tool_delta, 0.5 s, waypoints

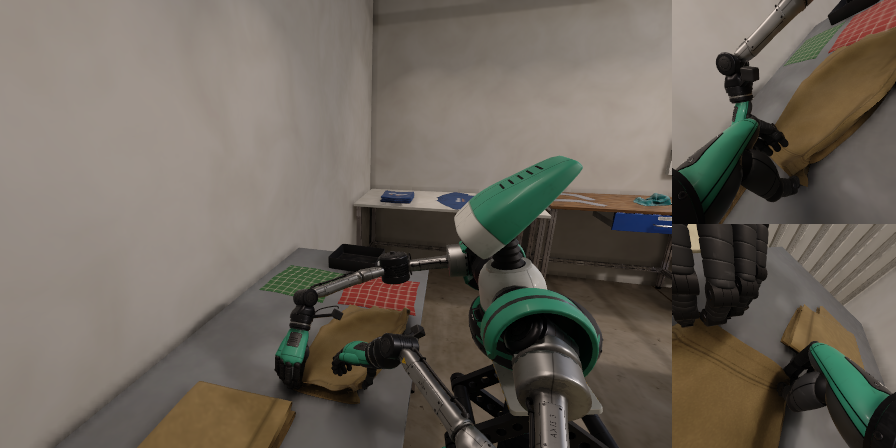R -109 664 739, 0 100 -2, -29 -1 -96, 0, tips 14 45 121, 16 59 126, 4 58 125, -12 52 122, -28 54 109. L 44 610 695, -12 98 14, 65 19 -74, 47, tips 15 -17 124, 21 -79 125, 4 -80 125, -12 -79 121, -28 -81 109. Base. Camera 681, 0 29 96, 100 1 0

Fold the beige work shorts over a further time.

R499499505500500500500t505523488i503479492m501491496r500500500l500500500 L506493531503496478499t500500500i500502500m500502500r500501500l500500500 B500500500
